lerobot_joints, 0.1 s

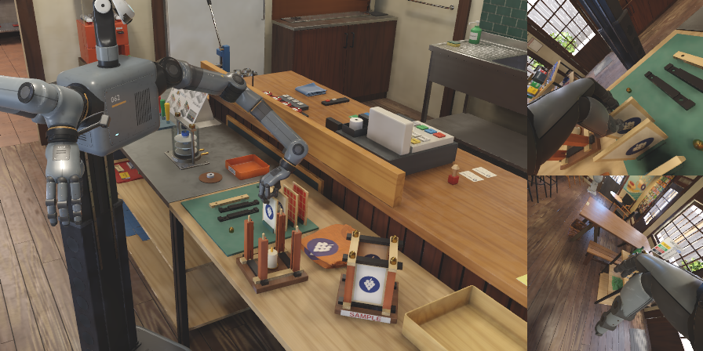R joints 74 133 -68 114 -94 71 -124, 417 -503 554, 0 -1 -100, 64 -77 0, 96, tips 17 -13 122, 29 106 123, 6 107 125, -18 107 121. L joints 29 70 -64 62 -61 79 38, 402 401 141, 0 0 -100, 56 83 0, 11, tips 17 -33 124, 25 -60 125, 6 -61 125, -13 -40 67. Torso joints 890. Base. Camera 1273 -1203 1149, -44 78 -45, 87 50 2
{"right_j1.pos": 73.8, "right_j2.pos": 132.8, "right_j3.pos": -67.9, "right_j4.pos": 114.4, "right_j5.pos": -93.7, "right_j6.pos": 71.3, "right_j7.pos": -123.9, "right_grip.pos": 100, "right_thumb_x.pos": 16.9, "right_thumb_y.pos": -12.7, "right_thumb_z.pos": 121.9, "right_index_x.pos": 29.1, "right_index_y.pos": 106.0, "right_index_z.pos": 123.5, "right_middle_x.pos": 5.6, "right_middle_y.pos": 107.0, "right_middle_z.pos": 124.6, "right_ring_x.pos": -18.0, "right_ring_y.pos": 106.8, "right_ring_z.pos": 121.1, "left_j1.pos": 28.9, "left_j2.pos": 70.0, "left_j3.pos": -63.6, "left_j4.pos": 62.4, "left_j5.pos": -60.7, "left_j6.pos": 79.3, "left_j7.pos": 38.3, "left_grip.pos": 11, "left_thumb_x.pos": 16.9, "left_thumb_y.pos": -32.9, "left_thumb_z.pos": 123.7, "left_index_x.pos": 24.6, "left_index_y.pos": -59.8, "left_index_z.pos": 125.2, "left_middle_x.pos": 5.6, "left_middle_y.pos": -60.8, "left_middle_z.pos": 124.6, "left_ring_x.pos": -13.1, "left_ring_y.pos": -40.3, "left_ring_z.pos": 67.0, "t1.pos": 890.2, "forward.pos": 0.0, "left.pos": 0.0, "turn_left.pos": 0.0}

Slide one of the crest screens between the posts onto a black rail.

{"right_j1.pos": 73.8, "right_j2.pos": 132.8, "right_j3.pos": -67.9, "right_j4.pos": 114.4, "right_j5.pos": -93.7, "right_j6.pos": 71.3, "right_j7.pos": -123.9, "right_grip.pos": 100, "right_thumb_x.pos": 16.8, "right_thumb_y.pos": -12.7, "right_thumb_z.pos": 121.9, "right_index_x.pos": 29.1, "right_index_y.pos": 105.9, "right_index_z.pos": 123.5, "right_middle_x.pos": 5.6, "right_middle_y.pos": 107.0, "right_middle_z.pos": 124.6, "right_ring_x.pos": -18.0, "right_ring_y.pos": 106.8, "right_ring_z.pos": 121.1, "left_j1.pos": 28.9, "left_j2.pos": 69.9, "left_j3.pos": -63.6, "left_j4.pos": 62.4, "left_j5.pos": -60.7, "left_j6.pos": 79.4, "left_j7.pos": 38.2, "left_grip.pos": 1, "left_thumb_x.pos": 16.9, "left_thumb_y.pos": -37.9, "left_thumb_z.pos": 123.7, "left_index_x.pos": 23.6, "left_index_y.pos": -52.7, "left_index_z.pos": 124.6, "left_middle_x.pos": 5.6, "left_middle_y.pos": -55.9, "left_middle_z.pos": 124.7, "left_ring_x.pos": -13.1, "left_ring_y.pos": -40.3, "left_ring_z.pos": 67.1, "t1.pos": 890.2, "forward.pos": 0.0, "left.pos": 0.0, "turn_left.pos": 0.0}
